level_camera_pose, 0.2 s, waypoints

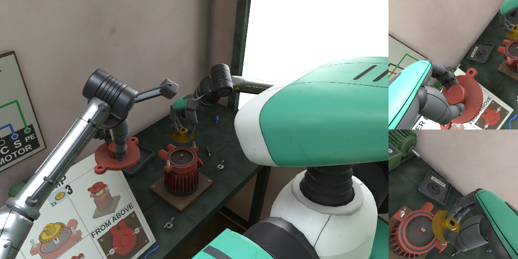R -19 595 762, 1 100 0, -82 0 58, 17, tips 15 32 124, 24 64 126, 6 62 125, -10 42 56, -22 42 51. L -153 456 522, -1 100 0, 44 1 -90, 31, tips 15 -24 124, 24 -71 126, 6 -70 125, -10 -43 56, -22 -42 51. Base. Camera 1584, 1 61 79, 100 -2 0
R495649440501600500418500558017t500500500i500500500m500500500r500500500l500500500 L462614381499600500544501410031t500500500i500500500m500500500r500500500l500500500 B500500500

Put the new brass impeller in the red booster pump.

R494654433500600500416500554002t502514496i499492497m500494498 L462614381499600500544501410016t504467487i498518495m500515494l501501500
